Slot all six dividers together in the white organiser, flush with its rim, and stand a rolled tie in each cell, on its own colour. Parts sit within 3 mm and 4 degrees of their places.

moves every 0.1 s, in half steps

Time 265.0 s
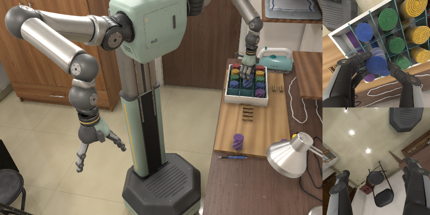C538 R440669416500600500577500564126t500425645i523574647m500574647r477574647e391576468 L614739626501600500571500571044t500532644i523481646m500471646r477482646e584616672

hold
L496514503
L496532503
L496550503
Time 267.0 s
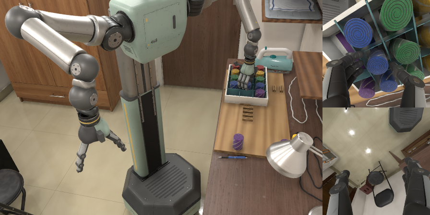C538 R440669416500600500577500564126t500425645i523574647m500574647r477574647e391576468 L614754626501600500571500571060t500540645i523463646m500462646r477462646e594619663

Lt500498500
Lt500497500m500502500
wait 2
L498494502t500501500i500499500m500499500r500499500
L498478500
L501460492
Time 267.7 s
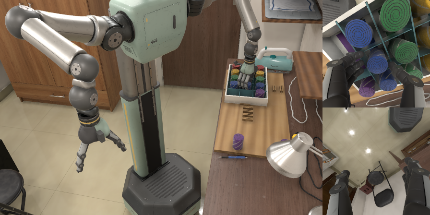C538 R440669415500600500577500564126t500425645i523574647m500574647r477574647e391576468 L614752626501600500571500571058t500539645i523463646m500463646r477463646e593618664

L505458455500504500500
L508468416500506500500
L513484393500508500500
L514494386500508502500
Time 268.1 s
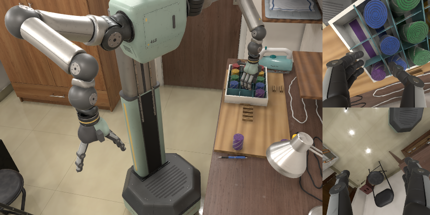C538 R440669416500600499577500564126t500425645i523574647m500574647r477574647e391576468 L616745610501600499573500568059t500539645i523462646m500462646r477462646e597619659

L512500389500508502500
L512500391500510500500
L511500393500510498500
L511500393500508500500
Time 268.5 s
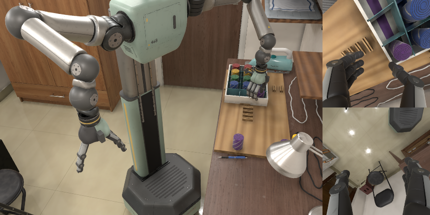C538 R440669415500600500577500564126t500425645i523574647m500574647r477574647e391576468 L619746586500600500578500563059t500539645i523462646m500462646r477462646e608625642

L512500391500508500500e537518403
L514500386500510500500e532516397
L512500391500510500500e524514399
L512500391500508500500e516516400
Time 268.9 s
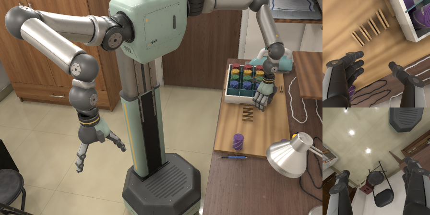C538 R440669415500600500577500564126t500425645i523574647m500574647r477574647e391576468 L622746561500600500582500557059t500539645i523462646m500462646r477462646e615629620

L513500393500508500500e509516397
L511500393500508500500e503514394
L512500391500508498500e496512389
L512500391498510498500
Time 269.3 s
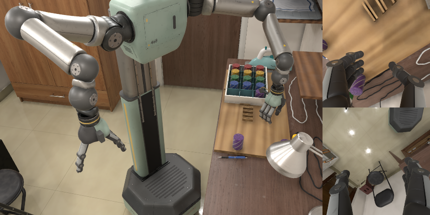C538 R440669415500600500577500564126t500425645i523574647m500574647r477574647e391576468 L625747537500600500585500552059t500539645i523462646m500462646r477462646e616632597

L513500393498510500500
L513500393500508500500
L512500391500508500500
L511502397500508498500
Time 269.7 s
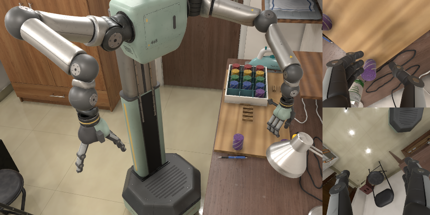C538 R440669415500600500577500564126t500425645i523574647m500574647r477574647e391576468 L628747513499600500589500546059t500539645i523462646m500462646r477462646e610635573

L509500417500508498500
L508498448
L506498477
hold
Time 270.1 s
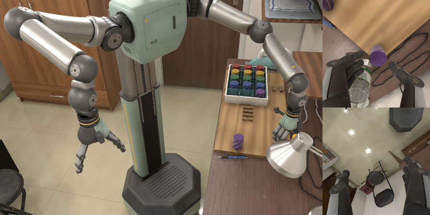C538 R440669415500600500577500564126t500425645i523574647m500574647r477574647e390577468 L629747499500600500590500543059t500539645i523462646m500462646r477462646e601638557

hold
L499498504
hold
hold
